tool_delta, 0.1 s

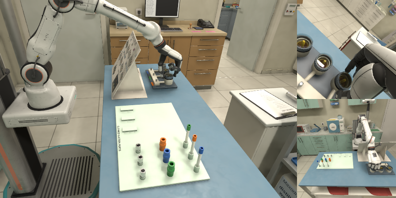R 138 468 1062, -1 100 -2, 94 1 34, 36, tips 21 27 176, 21 107 178, 9 62 106, -14 57 94, -31 55 84. Base. Camera 541, 2 52 86, 100 -4 0

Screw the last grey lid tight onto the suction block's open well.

R499500500499501479501t500500500i500500500m500500500r500500499l501500500 B500500500
